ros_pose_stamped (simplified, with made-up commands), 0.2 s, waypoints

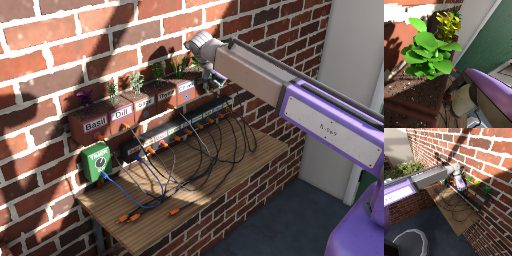R 792 -156 264, 24 11 -96, -21 -96 -17, 0, tips 10 41 120, 16 63 122, 7 32 70, -8 29 65, -16 31 57. Base. Camera -27 817 878, 58 -62 -53, -73 -68 0
pose: {position: {x: 0.7923, y: -0.1555, z: 0.2643}, orientation: {x: -0.984, y: 0.117, z: -0.112, w: 0.071}}
gripper: {position: 0.0000}
thumb: {thumb_x: 0.0105, thumb_y: 0.0414, thumb_z: 0.1201}
index: {index_x: 0.0156, index_y: 0.0630, index_z: 0.1223}
middle: {middle_x: 0.0069, middle_y: 0.0321, middle_z: 0.0699}
ring: {ring_x: -0.0076, ring_y: 0.0291, ring_z: 0.0647}
little: {little_x: -0.0164, little_y: 0.0308, little_z: 0.0566}
base: {forward: 0.0000, left: 0.0000, turn_left: 0.000}

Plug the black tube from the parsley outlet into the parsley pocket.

pose: {position: {x: 0.7917, y: -0.1551, z: 0.2649}, orientation: {x: -0.984, y: 0.114, z: -0.113, w: 0.071}}
thumb: {thumb_x: 0.0225, thumb_y: 0.0624, thumb_z: 0.1101}
index: {index_x: 0.0196, index_y: 0.0380, index_z: 0.1143}
middle: {middle_x: 0.0068, middle_y: 0.0320, middle_z: 0.0701}
ring: {ring_x: -0.0081, ring_y: 0.0285, ring_z: 0.0634}
little: {little_x: -0.0161, little_y: 0.0304, little_z: 0.0584}
base: {forward: 0.0001, left: 0.0001, turn_left: 0.000}
